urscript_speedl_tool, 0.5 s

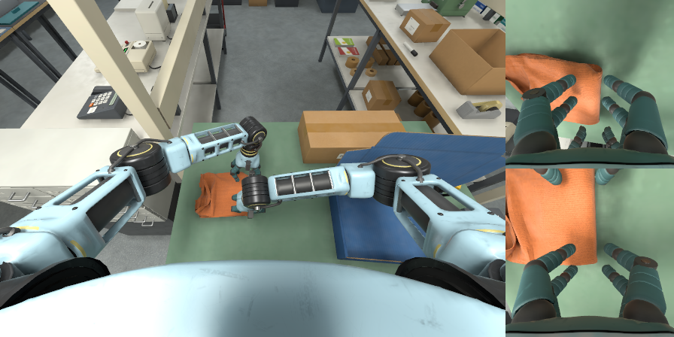R -19 635 211, -12 98 17, 99 12 0, 38, tips 18 -27 131, 19 27 131, -19 27 131, -19 -27 131. L -31 642 334, -14 97 -17, 99 14 0, 38, tips 18 27 131, 19 -27 131, -19 -27 131, -19 27 131. Base. Head 0 60. Camera 696, 0 87 50, 100 0 0

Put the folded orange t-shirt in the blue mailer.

speedl(in_tool([0.001, -0.006, 0.015, 0.02, 0.00, 0.00]), a=5) # right
rq_move(169) # right
set_thumb([0.000, 0.000, 0.000]) # right
set_index([0.000, 0.000, 0.000]) # right
set_middle([0.000, 0.000, 0.000]) # right
set_ring([0.000, 0.000, 0.000]) # right
speedl(in_tool([0.002, 0.002, 0.007, 0.00, 0.00, 0.00]), a=5) # left
rq_move(169) # left
set_thumb([0.000, 0.000, 0.000]) # left
set_index([0.000, 0.000, 0.000]) # left
set_middle([0.000, 0.000, 0.000]) # left
set_ring([0.000, 0.000, 0.000]) # left
set_base([0.000, 0.000, 0.000])
set_head([0.00, 0.00])
